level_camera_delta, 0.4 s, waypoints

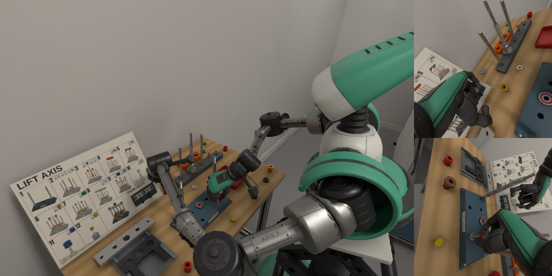R 47 664 656, -1 96 29, -97 6 -23, 1, tips 19 34 124, 16 58 125, 7 43 70, -10 41 62, -22 40 56. L -154 617 667, 0 100 0, 31 0 -95, 27, tips 16 -18 106, 16 -76 107, 6 -44 74, -10 -41 66, -21 -39 60. Base. Camera 1498, 1 51 86, 100 -1 0

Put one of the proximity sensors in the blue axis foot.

R500488501500500500515t497492500i499511500m499500502r500500502l501499502 L500500500500500500501t500500500i500500500m500500500r500500499l500500500 B500500500
